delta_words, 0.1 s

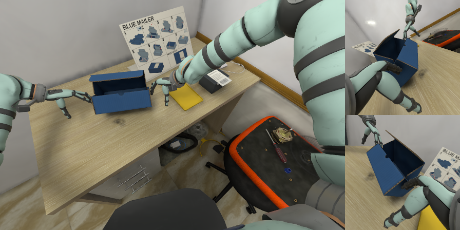R -45 452 400, -24 94 -23, -70 -1 71, 81, tips 13 -10 103, 17 79 106, 3 90 105. L -359 461 339, 32 94 -14, -72 14 -68, 81, tips 13 11 103, 17 -90 104, 4 -90 105. Base. Head -12 47. Camera 573, 3 82 57, 100 -3 0

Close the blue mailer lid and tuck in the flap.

R left 4 up 4 away 4 tipnear 2 ccw 1t500500500i502505499m500500500 L up 4 away 6 tipnear 2 cw 1 tipright 1t500500500i503494497m499500501 B500500500
